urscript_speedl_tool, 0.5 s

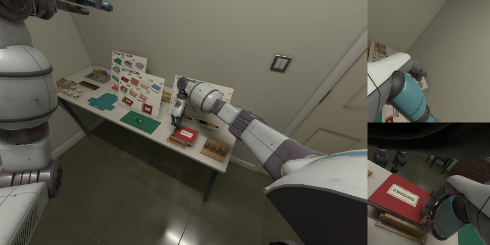R -31 670 640, 0 100 0, -53 0 -85, 6, tips 19 44 152, 35 73 154, 9 69 153. L -276 57 550, 59 30 75, 79 -4 -61, 119, tips 21 14 152, 30 -130 154, 6 -130 154. Base. Head -22 46. Camera 749, 0 72 69, 100 0 0

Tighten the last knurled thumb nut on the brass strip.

speedl(in_tool([0.001, 0.000, 0.000, 0.00, 0.01, 0.55]), a=5) # right
rq_move(255) # right
set_thumb([0.003, 0.001, -0.001]) # right
set_index([0.000, 0.000, 0.000]) # right
set_middle([0.000, 0.000, 0.000]) # right
speedl(in_tool([0.000, 0.000, 0.000, 0.00, 0.00, 0.00]), a=5) # left
rq_move(0) # left
set_thumb([0.000, 0.000, 0.000]) # left
set_index([0.000, 0.000, 0.000]) # left
set_middle([0.000, 0.000, 0.000]) # left
set_base([0.000, 0.000, 0.000])
set_head([0.00, 0.00])
